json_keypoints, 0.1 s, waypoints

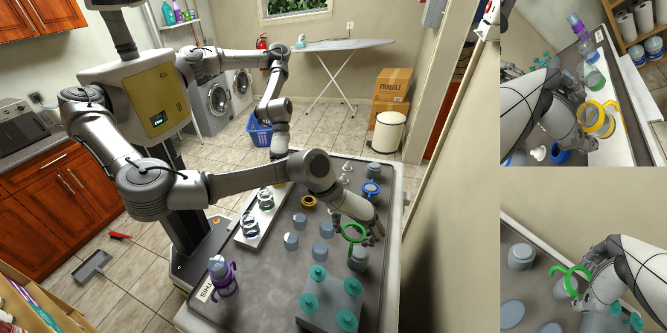R 821 -97 137, 1 0 -100, 100 8 1, 52, tips 13 16 134, 25 85 135, 6 84 136, -11 79 131. L 515 107 105, 1 -1 -100, -32 95 -1, 77, tips 11 -5 134, 25 -97 135, 6 -97 136, -11 -98 131. Base. Camera 841 -505 658, -48 64 -60, 85 49 -16
{"right": {"points": [820.8, -96.7, 256.8, 785.5, -100.1, 136.6, 857.5, -94.3, 137.0], "thumb": [13.0, 16.2, 133.9], "index": [25.3, 85.0, 135.0], "middle": [6.3, 84.4, 135.6], "ring": [-11.1, 78.9, 131.5]}, "left": {"points": [513.1, 108.4, 225.0, 499.0, 152.9, 104.3, 530.1, 61.5, 105.6], "thumb": [11.1, -4.6, 133.8], "index": [25.3, -97.3, 135.5], "middle": [6.4, -97.5, 135.6], "ring": [-11.2, -97.7, 131.3]}, "base": [0.0, 0.0, 0.000]}

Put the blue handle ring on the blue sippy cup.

{"right": {"points": [750.1, -80.2, 271.3, 723.8, -92.1, 151.3, 776.5, -68.1, 151.3], "thumb": [13.8, 27.1, 132.4], "index": [24.6, 77.5, 134.3], "middle": [6.3, 81.1, 134.3], "ring": [-11.1, 78.7, 131.5]}, "left": {"points": [551.5, 114.4, 258.3, 532.1, 156.8, 137.6, 574.3, 69.6, 139.0], "thumb": [11.5, -4.2, 133.8], "index": [25.3, -96.8, 135.5], "middle": [6.4, -97.8, 135.6], "ring": [-11.1, -98.0, 131.3]}, "base": [0.2, -0.5, 0.001]}
